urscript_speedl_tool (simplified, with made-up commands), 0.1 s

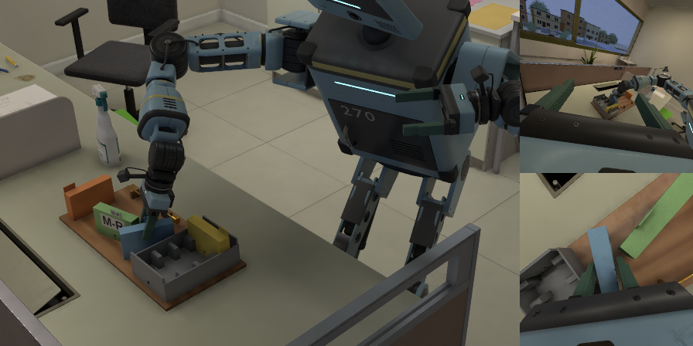R -328 1087 1518, -34 93 -11, -31 0 95, 37. L 251 680 1307, -100 7 3, 3 -8 100, 110. Base. Camera 1164, -2 52 85, 100 4 0

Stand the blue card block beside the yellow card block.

right: speedl(in_tool([0.000, 0.000, 0.000, 0.00, 0.00, 0.00]), a=5)
right: rq_move(207)
left: speedl(in_tool([0.000, 0.000, 0.000, 0.00, 0.00, 0.00]), a=5)
left: rq_move(0)
set_base([0.000, 0.000, 0.00])
